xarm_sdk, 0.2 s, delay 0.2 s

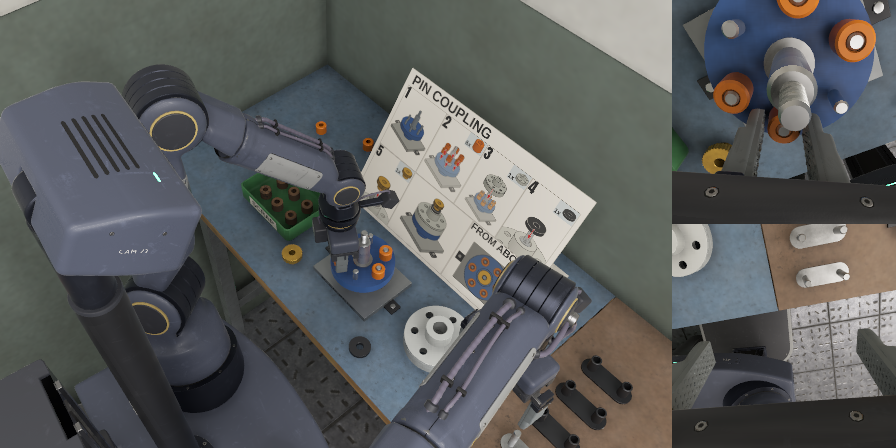R 351 -230 276, 0 0 -100, 0 -100 0, 110. L 370 155 81, 0 0 -100, -42 -91 0, 29. Base. Camera -32 -420 1133, 34 49 -80, 82 -57 0
right.set_servo_cartesian([351.3, -230.2, 276.4, -180.0, 0.1, 0.0])
right.set_gripper_position(850)
left.set_servo_cartesian([369.9, 155.2, 80.7, 179.9, 0.0, -24.6])
left.set_gripper_position(225)
base.move(0.0, 0.0, 0.0)

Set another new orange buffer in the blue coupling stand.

right.set_servo_cartesian([351.2, -230.2, 276.4, -180.0, 0.1, 0.0])
left.set_servo_cartesian([370.0, 155.3, 92.2, 179.9, 0.0, -24.6])
left.set_gripper_position(267)
base.move(0.0, -0.1, 0.0)
